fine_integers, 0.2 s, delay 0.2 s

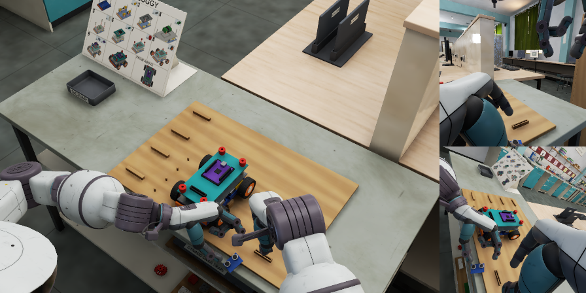R 637 -250 989, 0 0 -100, 70 71 0, 15, tips 21 33 153, 23 83 155, 9 54 93. L 654 -149 842, 11 -67 -73, -91 24 -35, 36, tips 21 -19 153, 22 -97 155, 8 -54 93. Base. Camera 111 -545 1905, 54 42 -72, 61 -79 0
63746,-25007,98879,11953,29050,11,1495,2110,3315,15297,2271,8298,15512,891,5404,9292,65351,-14853,84215,14892,-22097,9534,3609,2115,-1915,15277,2161,-9700,15461,845,-5428,9281,0,0,0

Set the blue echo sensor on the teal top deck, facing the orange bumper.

63755,-24976,98890,11952,29052,14,1543,2100,3232,15307,2256,8319,15510,889,5400,9298,65401,-14965,81482,14928,-22001,9587,3628,2130,-1858,15267,2172,-9703,15446,844,-5356,9268,2,2,-1
